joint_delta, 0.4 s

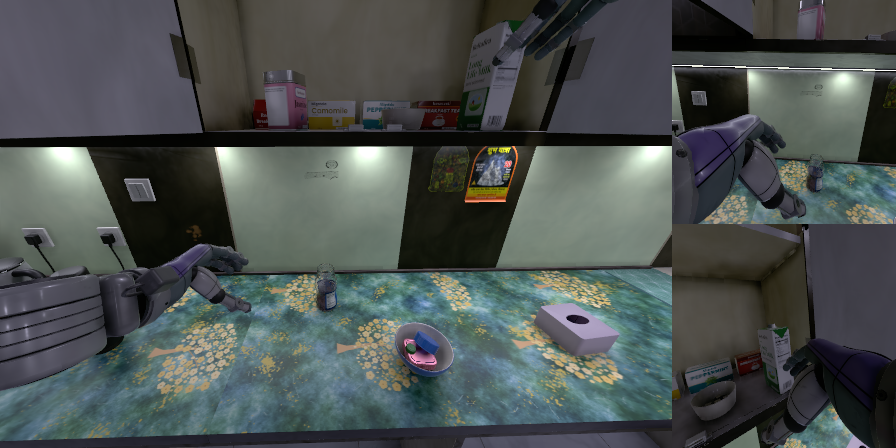R joints 152 51 -81 90 63 -87 91, 546 -278 1518, 70 27 -67, 59 -74 32, 83, tips 15 -3 124, 21 96 125, 4 96 125, -12 97 122. L joints 116 75 -95 143 -150 58 -64, 471 153 1163, 45 -52 -73, -89 -34 -31, 78, tips 15 0 124, 21 -93 125, 4 -93 125, -12 -94 122. Torso joints 485. Camera 150 -3 1411, 92 -2 -40, -3 -100 0

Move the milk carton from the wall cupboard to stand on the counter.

R481504495518413505637500t500500500i500500500m500500500r500500500 L299491558435356332612500t500500500m500500500r500500500
